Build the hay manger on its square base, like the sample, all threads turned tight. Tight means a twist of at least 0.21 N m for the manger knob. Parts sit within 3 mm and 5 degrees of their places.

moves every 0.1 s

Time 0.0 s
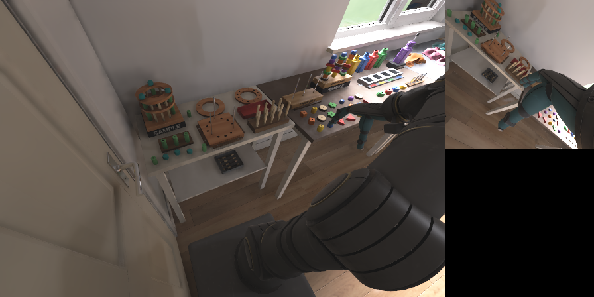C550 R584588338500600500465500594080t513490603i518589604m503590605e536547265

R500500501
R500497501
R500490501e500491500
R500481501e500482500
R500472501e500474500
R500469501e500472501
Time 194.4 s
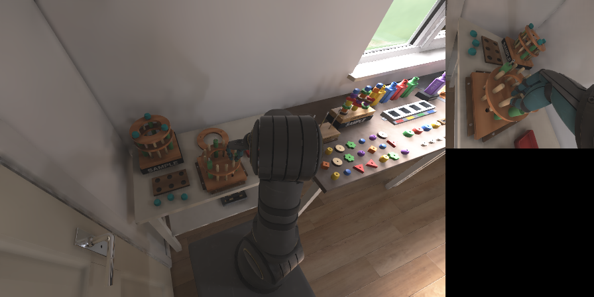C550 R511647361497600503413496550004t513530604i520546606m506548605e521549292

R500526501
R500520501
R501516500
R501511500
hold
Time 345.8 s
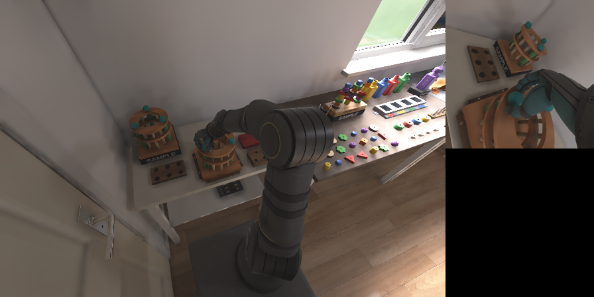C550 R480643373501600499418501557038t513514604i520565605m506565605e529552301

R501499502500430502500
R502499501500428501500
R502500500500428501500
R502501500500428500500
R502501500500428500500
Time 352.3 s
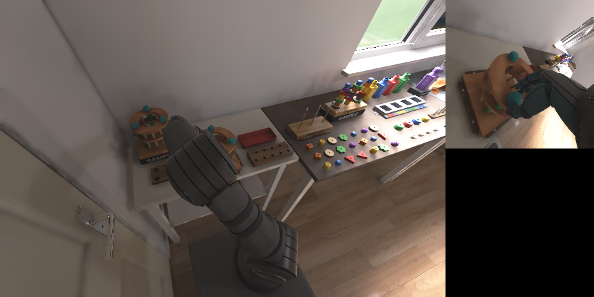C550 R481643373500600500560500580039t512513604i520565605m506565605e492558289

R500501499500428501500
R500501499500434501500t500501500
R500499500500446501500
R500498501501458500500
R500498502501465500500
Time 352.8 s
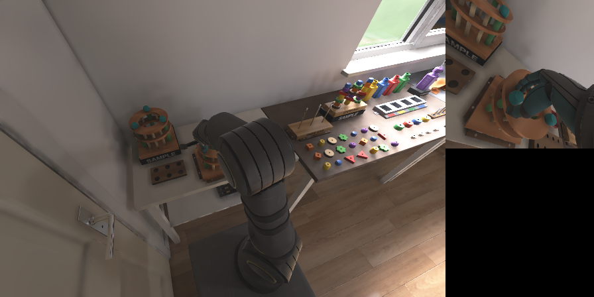C550 R480644372500600499483501598038t512514604i520565605m506565605e511550289

R501499502501468500500
R502499502501468500500e530500514
R501498501501468500500
R500498501500467501500
R499498501500466501500
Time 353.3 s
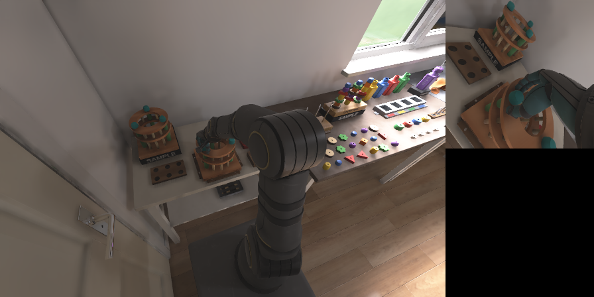C550 R480644372501600500442501581038t512514604i520565605m506565605e522550295

R500498502500459501500
R499498502500448501500
R500499502500437501500e528522540
R500499502500431502500
R501500501500428501500
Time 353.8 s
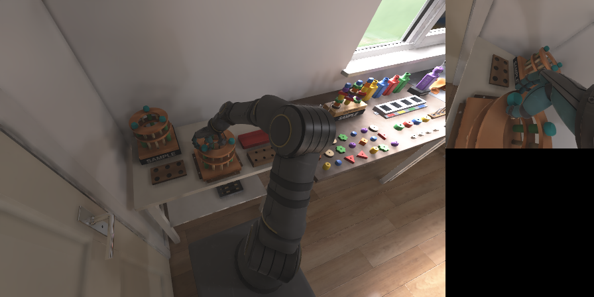C550 R480643372500600500401500516038t512514604i520565605m506565605e534557308

R502500500500428501500
R502501500500428500500
R502501500500428500500
R502501500500432499500
R502500500500439499500
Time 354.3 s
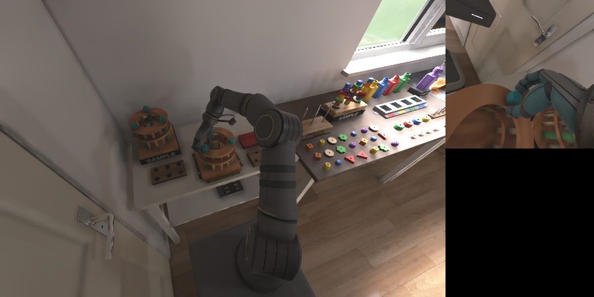C550 R480644372499600501427500431038t512514604i520565605m506565605e531574326

R501500500500453499500
R500499499499472500500
hold
hold
hold
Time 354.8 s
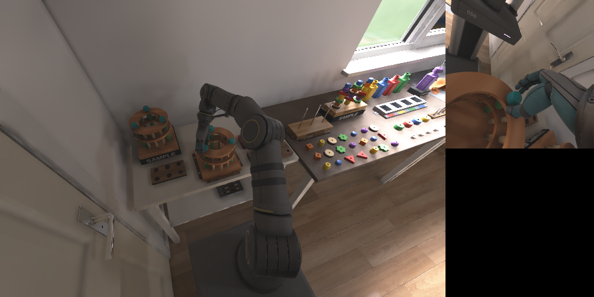C550 R480643372499600500462499408038t512514604i520565605m506565605e524582331

hold
R501500501500501499500t500503500i500497500m500497500
R501501501500502500500t500505500i500495500m500495500
R501501501500503500500i500495500m500495500
R501501501500504500500t500504500i500495500m500495500
R501500500501504500500t500504500i500495500m500495500
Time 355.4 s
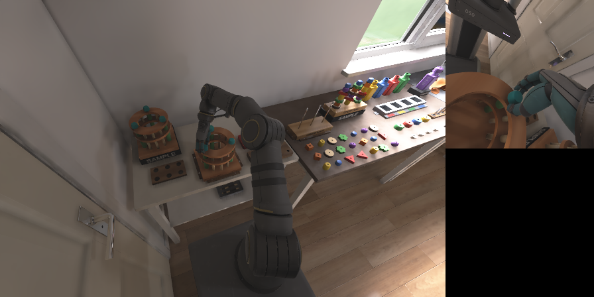C550 R480644372500600500459500409028t512519604i520559605m506559605e525582331

R501500500500505500500t500504500i500495500m500495500
R501499500500507500500t500504500i501500500m500499500
R501499501500512500500t500501499i500499499m500498499
R501499500500523500500t501506498i499496499m499496498
R500499500500536500500t502510498i499493499m499493498
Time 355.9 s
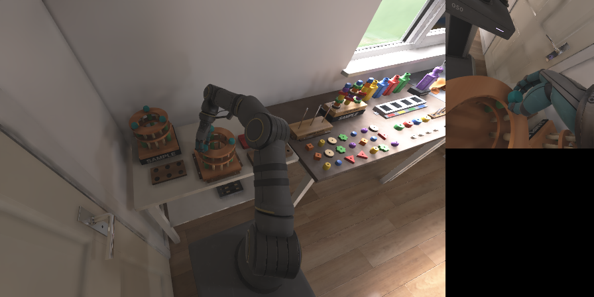C550 R480644372500600500447500415022t512522604i520557605m506557605e528579329

R500499500500550500500t502510498i499494499
R501499500500560500500t502511497i499494498
R501499500500567500500
R501499500500569500500t502513497i499494498m500495498
R501499500500570501500
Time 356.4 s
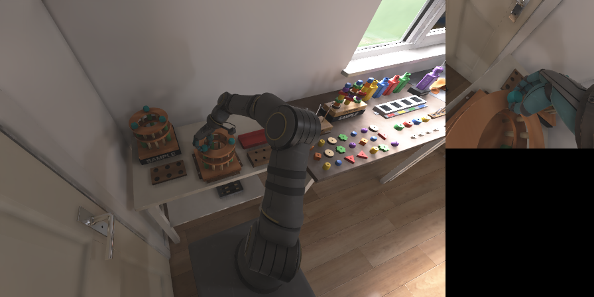C550 R480644372500600500404500471020t512522604i520555605m505554605e536564317

R501499500500570501500
R501500500500570500500
R501500499500568500500
R501500499500557500500
R500499500501545500500
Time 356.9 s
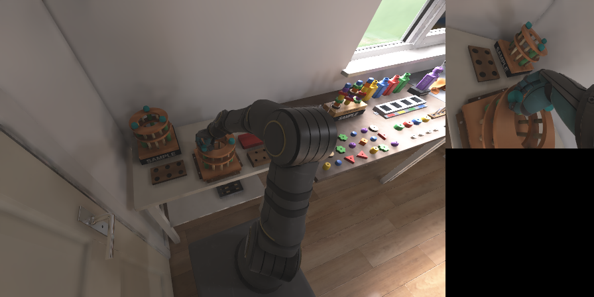C550 R481644373501600499422501563019t511523604i520556605m505554605e528552299

R500499500501536500500
R499500500501531500500
R499500500500530500500e471498483
R499499500500531500500
R499499500500532500500e471502486
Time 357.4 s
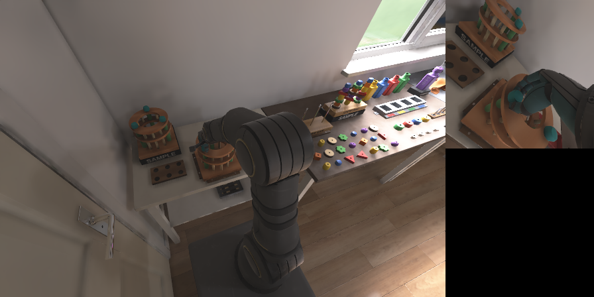C550 R481644372500600499467501594019t511524604i520556605m505555605e516550291

R499499501501532500500t504511497i499492498
R499499501501535499500
R499499501501545499500
R499499501500557498500
R499499502501565498500e453522504
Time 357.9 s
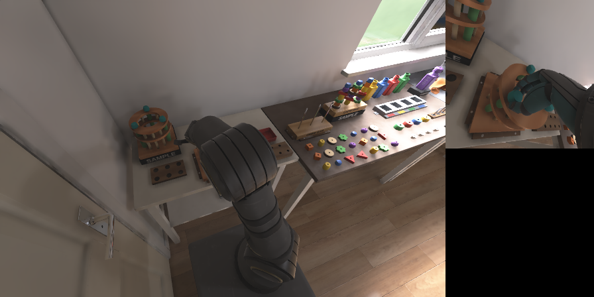C550 R481644372499600499523501597019t512523604i520556605m505555605e503552287

R499499502501569498500
R499499501501570499500
R499499501500570499500
R499499500499570499500
R499499500499568500500
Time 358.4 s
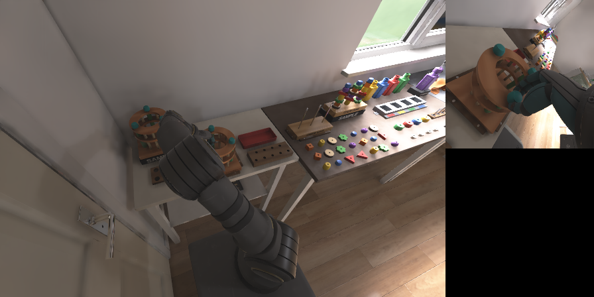C550 R481644373499600501594500535019t512522604i520555605m505554605e486565295

R499500500499562500500
R499500500499553500500t503509498i499496499m500497499
R500499500499536500500t501503500i500499500m500499500
R500499500499520500500t500499500i500501500m500501500
R500499500499507500500t500498500i500501500
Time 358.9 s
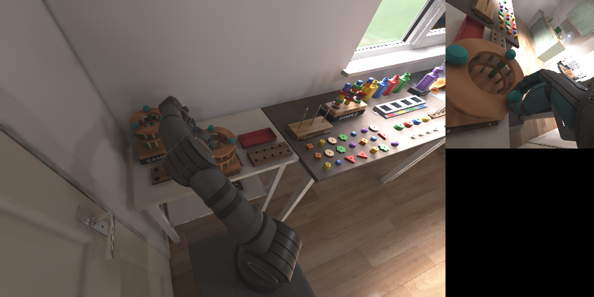C550 R481644373500600501595501469022t511521605i520556605m505555605e483578307

R500500500499497500500t501498500i500502500m500502500
R500500500499481500500t501498500i500503500m500502500
R500500500499465500500t501495500i500506500m500507500
R500499500500448500500t501494500i500506500m500508500
R501499500500437500500
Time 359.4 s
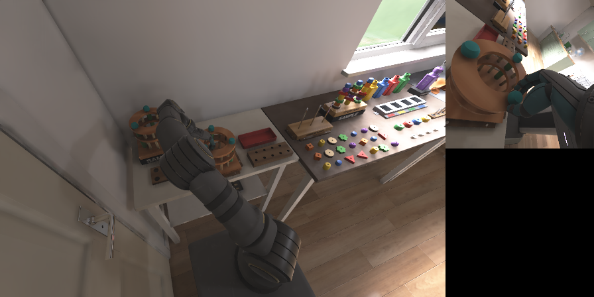C550 R480644373500600500599500490031t512517605i520561605m505560605e483573301

R501499500500431500500
R501500499500429499500t500499500i500501500
R500500499500428499500
R499501499500428500500
R499501499500428501500
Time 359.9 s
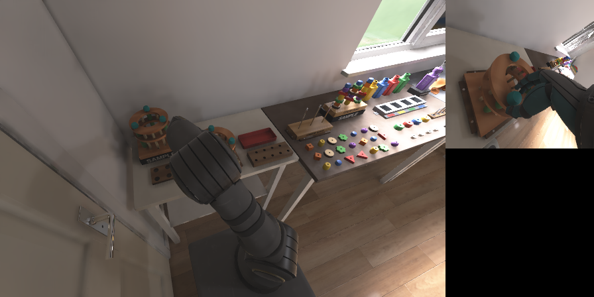C550 R481644373500600500556500583038t512514605i520564605m505565605e496556289

R499501499500431501500
R500500500501442501500
R500499501501455501500
R501498501501465501500
R501498501501469500500
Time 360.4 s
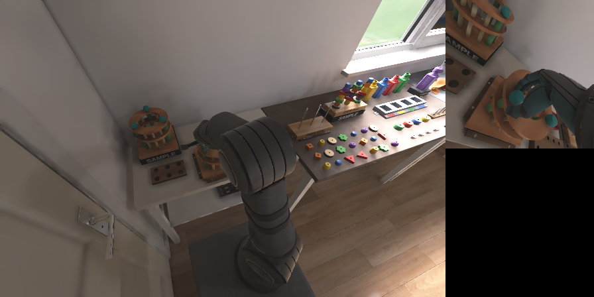C550 R480644372500600499481501598038t512514605i520564605m505565605e512550290

R502499501501469500500
R501499502500468500500e531501516
R501499502500468500500
R499498502500467501500
R499498501500465501500
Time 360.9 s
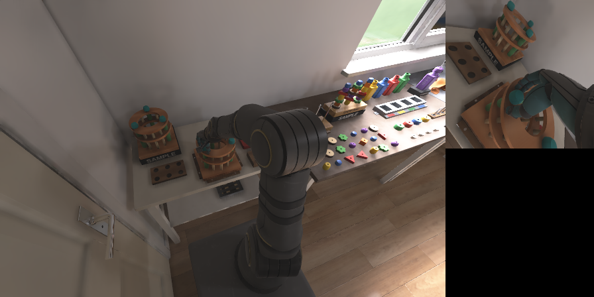C550 R481644372501600499441501581038t512514605i520564605m505565605e524550296

R500498501500454501500e532513527
R500498501500442501500
R500499502501433501500
R501499502501429502500
R502500501500428501500
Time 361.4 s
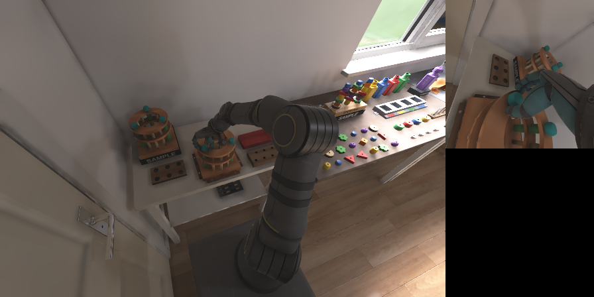C550 R480644372500600500401500515038t512514605i520564605m505565605e536559310

R502500501500428500500
R502501500500428500500
R501501500500430500500
R502501500500435499500
R501500500499445499500
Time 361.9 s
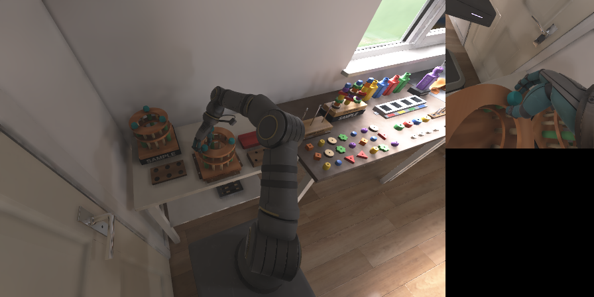C550 R480644373499600501434500425038t512514605i520564605m505565605e532577328

R501500499499463499500
hold
R501499499500493499500
hold
hold
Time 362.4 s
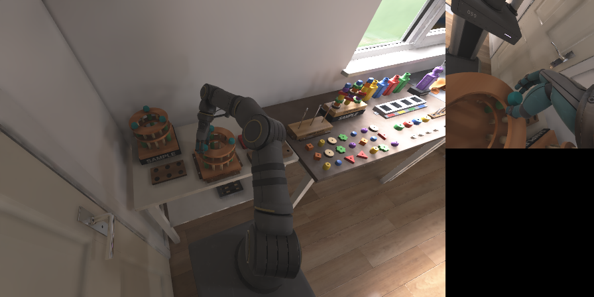C550 R480644372500600500461500408038t512514605i520564605m505565605e525583331

R500500500500500500500
Rt500506500i500495500m500495500
R500500501500502500500
R500500501500503500500i500495500m500495500
R500500501500504500500t500505500i500495500m500495500
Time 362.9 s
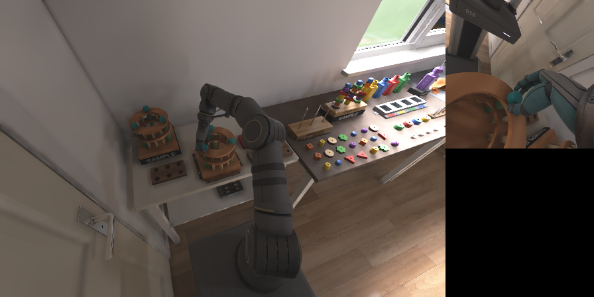C550 R480644373500600500460500409027t512519605i520559605m505559605e526583331

R500500501500504500500t500504500i500495500m500495500
R500500500500504500500t500499500i500495500m500495500
R500499500500506500500t500499500i500499500m500495500
R500499500500508500500t500503500i499499500m500499500
R500499501500517500500t501509498i499498499m500499499
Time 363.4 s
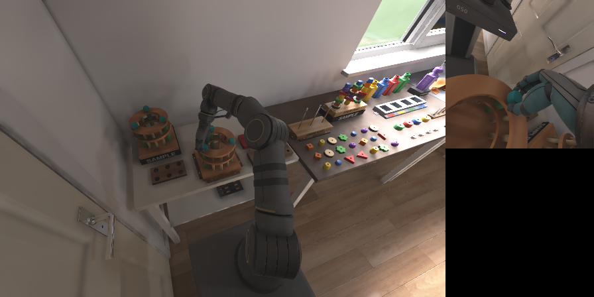C550 R480644373500600500452500412023t512520605i520556606m505555606e527582331

R501500500500529500500t501513497i499495499m500496498
R501500500500543501500
R500499500500555501500t502512497i499494498m500495498
R500499500500564501500i499494498m500494498
R500499500500568500500t503513497i499494498
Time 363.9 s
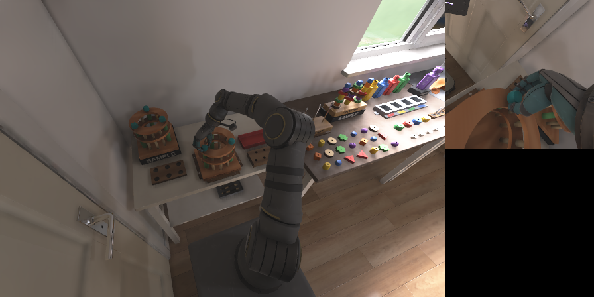C550 R480644373500600500408500461020t512521604i520555605m505554605e536571323

R500499499500570500500t502510498i499496499m500497499
R500499499500570500500t502511497i499495499
R501500499500570500500t502513497m500496498
R501500499500570500500t503514497m500495498
R501500500500563500500
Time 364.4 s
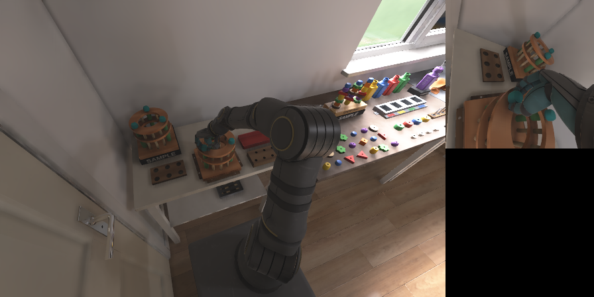C550 R480644373501600499417501556020t511522604i520555605m505555605e533555304

R500499500501551500500t504513497i499494499
R500499500501539500500i499493498m500493498
R499499500501533500500
R499500500500530500500
R498500499500530500500e469499484
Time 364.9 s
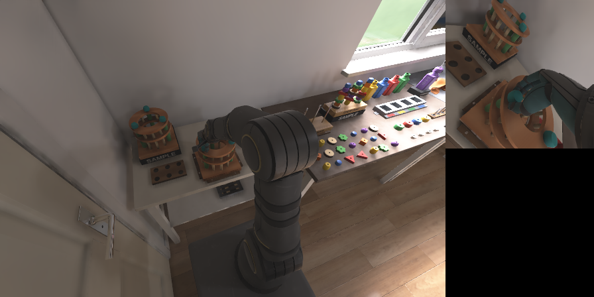C550 R481644373500600499460501591020t512522604i520556605m506555605e520550294

R498499499500531500500
R498499500501532499500
R499499500501532499500e471504489
R499499501501539498500
R499499501501550498500
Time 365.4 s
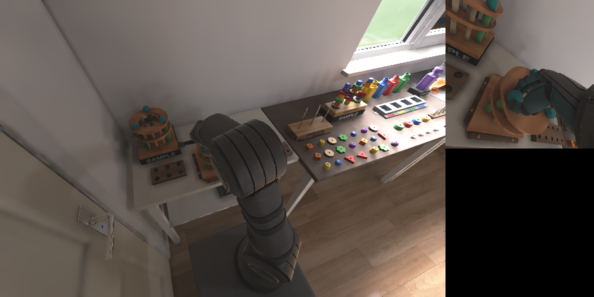C550 R480644373499600499507501600020t512522604i520556605m506555606e508551288

R498499501501552498500
R498499501501544498500
R498499501501533499500
R499499501500526499500
R499499501500524499500
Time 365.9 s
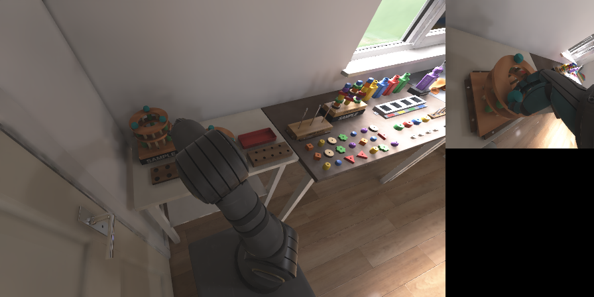C550 R481644373499600500559501581020t512522605i520555605m506555605e496556289

R499499501500523499500
R499499501500532499500
R499499501500546499500
R499499502499559499500
R499499501499566499500
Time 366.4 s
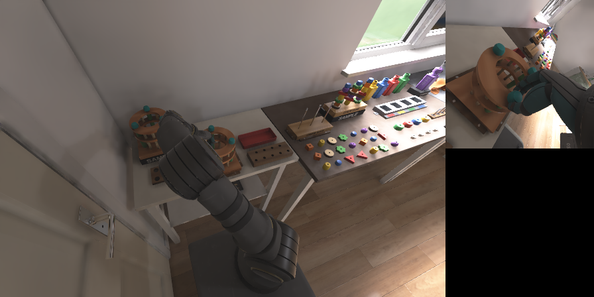C550 R481644373499600501594501534020t512521605i520555605m506554605e487564294

R499499501499564499500
R499499501499558499500i499494499
R499499501499544499500t502506499i500497500m500497499
R499499501499528500500t500499500i500500499m500499500
Ri500501500m500501500
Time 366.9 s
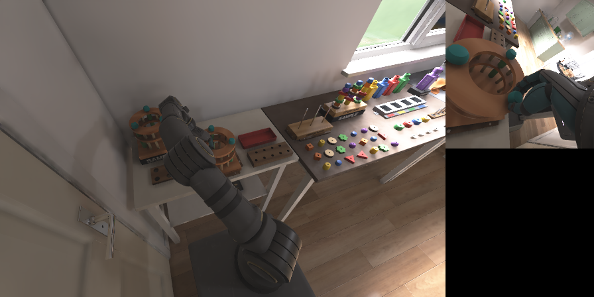C550 R480644373500600500595500468023t512521605i520556605m506556606e483578307

R500499500500503500500t500498500i500502500m500501500
R500499500500489500500t500498500i500502500m500502499
R500499500500473500500t500496500i500503500m500502499
R500499500500455500500t501493500i500507500m500509499
R500499500500441499500t501495500m500507500
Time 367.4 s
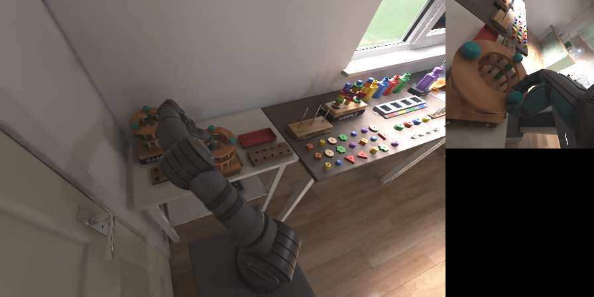C550 R480644373499600500599501489031t512517605i520560606m506560605e483574303

R500500500500433499500e520457461
R501500499500429499500
R500500499500428500500
R500500499500428500500
R499500499500428500500
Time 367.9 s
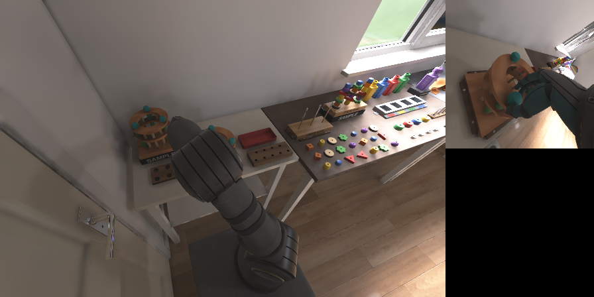C550 R481644373500600500564500576038t512514605i520564606m506565605e494557290

R499501499500428500500
R499501499500436501500
R500500500501449501500
R501498501501461501500
R501498502501467500500
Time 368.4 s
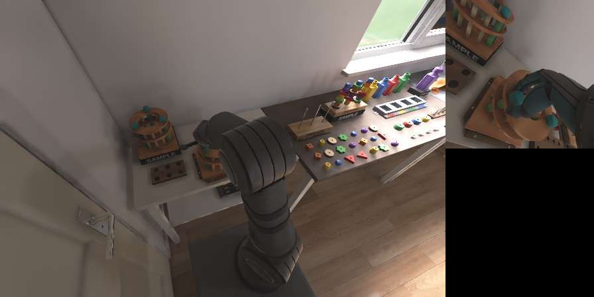C550 R480644372500600499481501598038t512514605i520564606m506565605e511550290

R502499502500469500500
R501499502500469500500e531501515
R501499502500468500500
R500498501500467501500
R500498501500467501500
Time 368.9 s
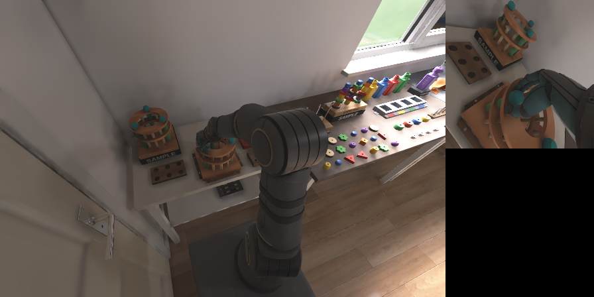C550 R480644372501600499441501581038t512514605i520564606m506565605e524550296

R500498501500460501500e533510523
R500498501501448501500
R500499502501437501500
R500499502500431502500
R501499502500428501500
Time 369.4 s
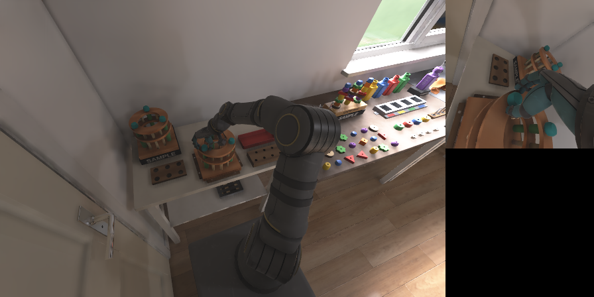C550 R480644373500600500401500516038t512514605i520564606m506565605e537558309

R502500501500428501500
R502501500500428500500
R502501500500428500500
R501501500500432499500
R501500500500439499500
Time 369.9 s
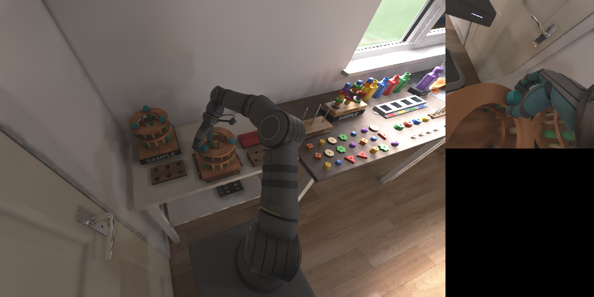C550 R480644373499600501427500431038t512514605i520564606m506565605e534576327

R501500499499453499500
R501500499499472499500
hold
hold
hold
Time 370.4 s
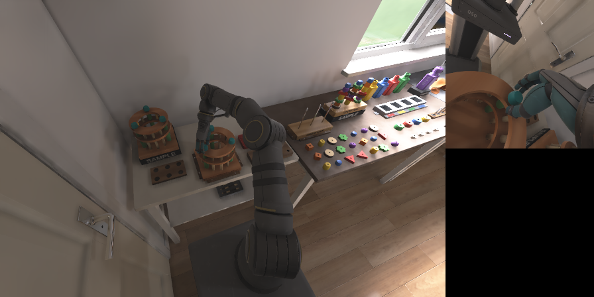C550 R480644373500600500462500408038t512514605i520564606m506565605e526584332

hold
R499499500500501500500t500507500i500494500m500495500
R499499499500502500500
R499499499500503500500t500506500i500494500m500495500
R500499500500504500500t500505500i500494500m500495500
R500499500500504500500t500500499i500494500m500495500
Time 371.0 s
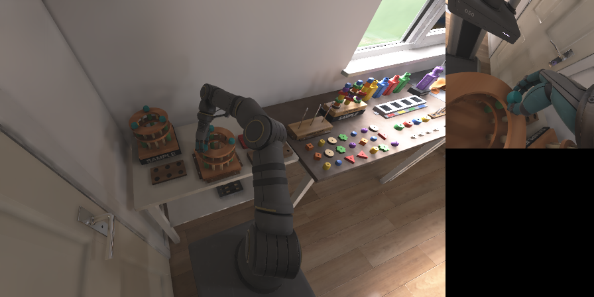C550 R480644373500600500459500409025t513520605i521557606m506559605e526583332

R501500500500505500500t500500499i499494500m500495500
R501500500500507500500i499499500m500495500
R501500500500512500500i499500499m500494500
R500500501500523500500t501503500i499495499m500498499
R501500501501536500500t501508499i499492498m499497498
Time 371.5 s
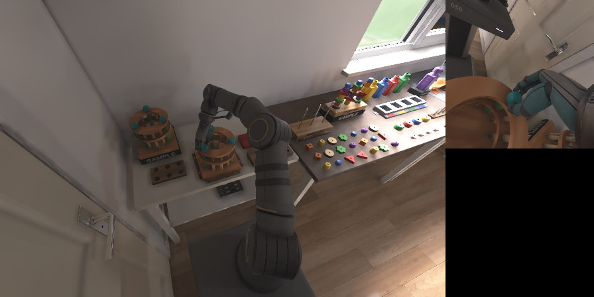C550 R480644372500600500450500413023t512519604i520555606m506554606e529581330

R501499501500550500500t501513498i499490498m499495497
R501499500500561500500
R501499500500567501500t503512497i499490497m500495498
R501499500500570501500m500496499
R501500500500570501500
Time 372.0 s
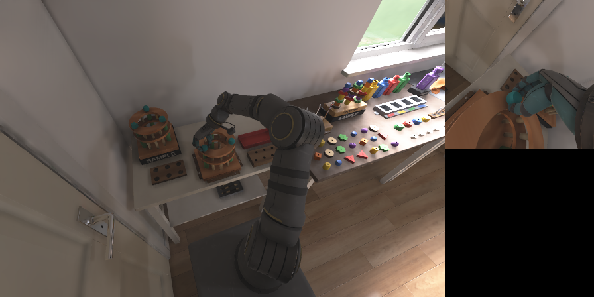C550 R479644373500600500402500480019t510520604i521552606m505552605e539566318

R501500499500571500500i498492498
R502500499500571500500
R502500498500569500500
R501500498500558500500t506513497
R501500498500546501500
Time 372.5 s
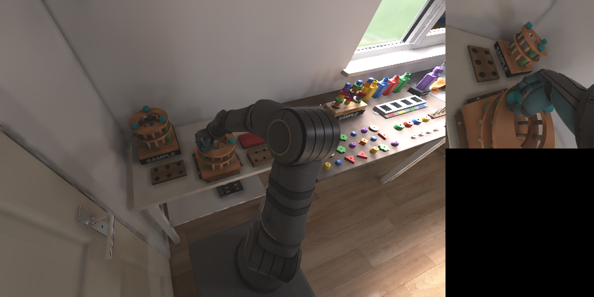C550 R480644373501600500427501568019t510521604i521553606m505553605e530552300

R500500498500537501500
R500500498500533500500
R499499498500532500500i498490496m500495498e467497481
R499499498500532500500
R499499499500533500500t506511498e471501486
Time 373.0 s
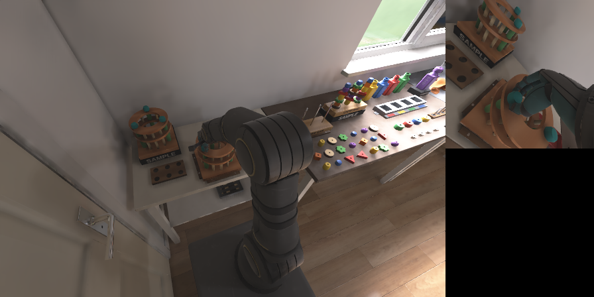C550 R480644373500600499468501595019t510522604i521554606m505554605e516550291

R499499499501533500500
R499499499501538499500
R498499499501548499500
R498499500500559499500
R498499500501566499500
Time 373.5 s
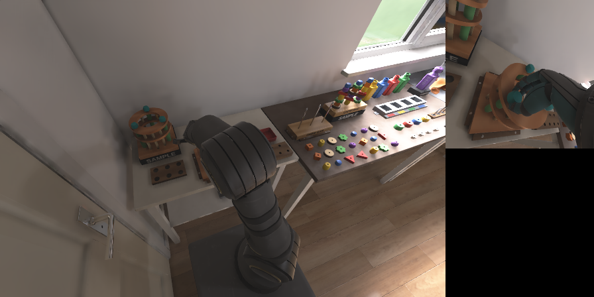C550 R480644373499600499526501596019t511522604i521554606m505554605e503552288

R498499500501569499500t506511497
R498499500501570499500
R498499500500571499500
R497499500500571500500
R497499500500568500500
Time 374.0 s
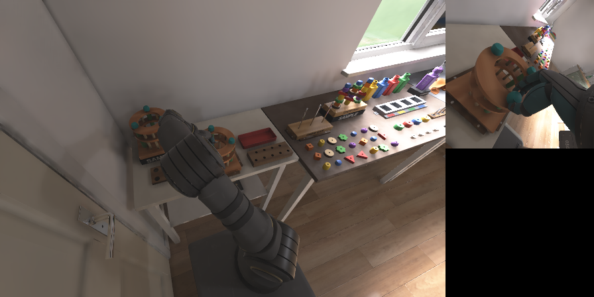C550 R481644373500600500591500541019t512521604i521554606m505553605e486566296

R497499500500561500500
R498499500499550500500t504507498i498494498m500497499
R498499501499533500500t500501500i500499500m500499500
Rt500499500i500501500m500501500
R499499501500505500500t500498500
